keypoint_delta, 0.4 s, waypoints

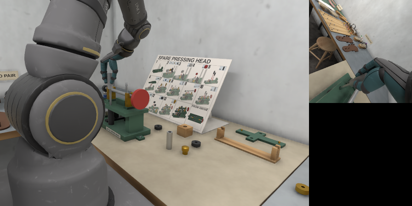R -155 113 724, -5 99 11, -82 -10 57, 11, tips 12 28 103, 17 51 106, 4 52 108. Base. Camera 1117, 1 25 97, 100 -3 0

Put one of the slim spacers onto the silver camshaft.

R500509501492499506509501494t499507498i500499500m500494498 B500500500
